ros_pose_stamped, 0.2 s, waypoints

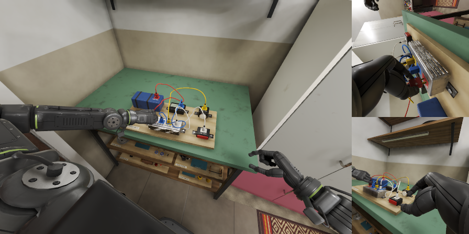R 411 -83 143, 6 79 -61, 77 35 54, 11, tips 13 22 105, 13 56 105, 6 36 62, -8 34 56, -18 33 50. L 464 348 85, 82 17 -55, -24 97 -5, 8, tips 12 -24 104, 13 -51 105, 6 -38 52, -8 -36 47, -18 -35 43. Base. Head 29 46. Camera 123 39 543, 61 34 -72, 48 -88 0
right_pose: {position: {x: 0.4114, y: -0.0829, z: 0.1431}, orientation: {x: -0.392, y: -0.806, z: -0.413, w: 0.161}}
right_gripper: {position: 0.0112}
right_thumb: {thumb_x: 0.0131, thumb_y: 0.0224, thumb_z: 0.1049}
right_index: {index_x: 0.0125, index_y: 0.0561, index_z: 0.1051}
right_middle: {middle_x: 0.0057, middle_y: 0.0363, middle_z: 0.0623}
right_ring: {ring_x: -0.0080, ring_y: 0.0336, ring_z: 0.0557}
right_little: {little_x: -0.0176, little_y: 0.0333, little_z: 0.0497}
left_pose: {position: {x: 0.4643, y: 0.3477, z: 0.0846}, orientation: {x: -0.117, y: 0.872, z: 0.034, w: 0.474}}
left_gripper: {position: 0.0080}
left_thumb: {thumb_x: 0.0122, thumb_y: -0.0238, thumb_z: 0.1044}
left_index: {index_x: 0.0129, index_y: -0.0512, index_z: 0.1052}
left_middle: {middle_x: 0.0057, middle_y: -0.0375, middle_z: 0.0525}
left_ring: {ring_x: -0.0084, ring_y: -0.0360, ring_z: 0.0467}
left_little: {little_x: -0.0183, little_y: -0.0349, little_z: 0.0426}
base: {forward: 0.0000, left: 0.0000, turn_left: 0.000}
head: {pan: 0.501, tilt: 0.798}

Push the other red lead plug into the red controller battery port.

right_gripper: {position: 0.0116}
right_thumb: {thumb_x: 0.0129, thumb_y: 0.0225, thumb_z: 0.1049}
right_index: {index_x: 0.0124, index_y: 0.0560, index_z: 0.1051}
right_middle: {middle_x: 0.0057, middle_y: 0.0362, middle_z: 0.0623}
right_little: {little_x: -0.0174, little_y: 0.0333, little_z: 0.0498}
left_pose: {position: {x: 0.4642, y: 0.3478, z: 0.0827}, orientation: {x: -0.117, y: 0.872, z: 0.034, w: 0.474}}
left_gripper: {position: 0.0000}
left_thumb: {thumb_x: 0.0153, thumb_y: -0.0378, thumb_z: 0.1004}
left_index: {index_x: 0.0149, index_y: -0.0392, index_z: 0.1012}
left_middle: {middle_x: 0.0057, middle_y: -0.0374, middle_z: 0.0532}
left_ring: {ring_x: -0.0086, ring_y: -0.0358, ring_z: 0.0469}
left_little: {little_x: -0.0178, little_y: -0.0342, little_z: 0.0433}
